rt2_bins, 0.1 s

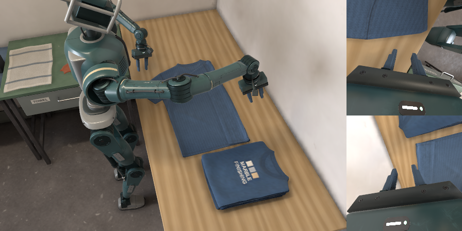R 673 -306 1117, 31 -1 -95, -95 1 -31, 38. L 241 292 878, -11 -30 -95, -95 -25 19, 38. Base. Camera 129 -1148 2114, 13 64 -76, 97 -23 -3

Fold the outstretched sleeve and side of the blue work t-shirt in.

0 128 128 128 128 128 128 166 125 117 126 132 129 122 166 128 128 128
